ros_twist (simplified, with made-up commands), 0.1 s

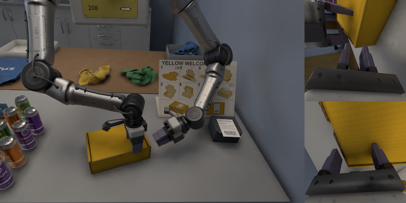R 394 72 88, 4 1 -100, -97 -23 -5, 70. L 392 169 93, 20 -88 -42, -10 41 -91, 24. Base. Camera 907 42 664, -80 14 -59, 14 99 6

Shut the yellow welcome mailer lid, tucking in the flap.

right_twist: {linear: {x: 0.000, y: 0.000, z: 0.131}, angular: {x: 0.00, y: 0.00, z: 0.00}}
right_gripper: {position: 0.070}
left_twist: {linear: {x: -0.010, y: 0.103, z: -0.001}, angular: {x: 0.97, y: 0.02, z: -0.18}}
left_gripper: {position: 0.030}
cmd_vel: {linear: {x: 0.000, y: 0.000}, angular: {z: 0.00}}
